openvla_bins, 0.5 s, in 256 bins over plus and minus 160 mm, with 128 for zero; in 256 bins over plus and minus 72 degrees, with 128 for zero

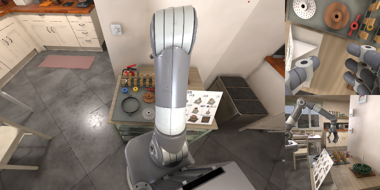R 146 -176 822, 1 63 78, -18 -77 62, 46, tips 0 -36 176, 30 34 178, 0 34 178, -30 34 178. Base. Camera 907, 0 -58 -81

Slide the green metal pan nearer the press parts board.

128 128 128 128 128 128 232 128 87 130 128 192 117 128 168 130 128 192 117 128 128 128
